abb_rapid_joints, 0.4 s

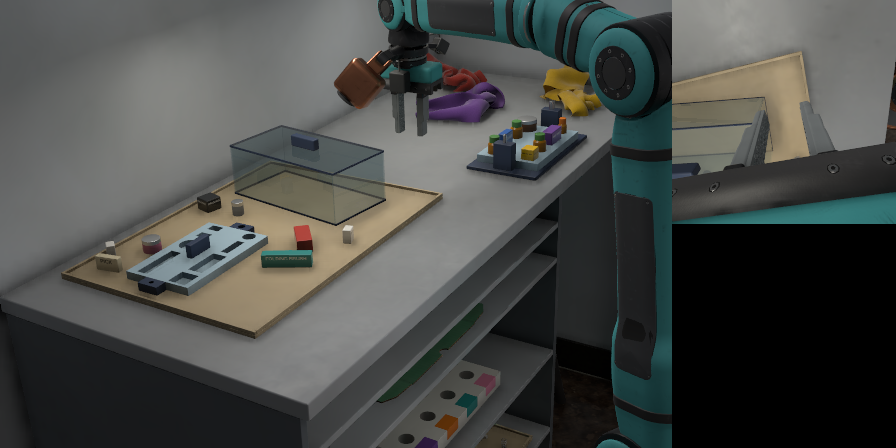R joints 30 2 93 0 84 -116, 594 -313 151, 0 -1 -100, -100 7 0, 35. Base. Camera -153 1224 735, 47 -78 -41, -87 -49 -6
MoveAbsJ [30.3,1.9,93.4,-0.4,84.4,-116.1], vmax, fine, tool0;
g_MoveTo 35.1;
Set_base [0.0,0.0,0.0];

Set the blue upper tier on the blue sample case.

MoveAbsJ [16.9,3.7,91.6,0.1,84.3,-102.9], vmax, fine, tool0;
Set_base [0.1,0.0,0.0];
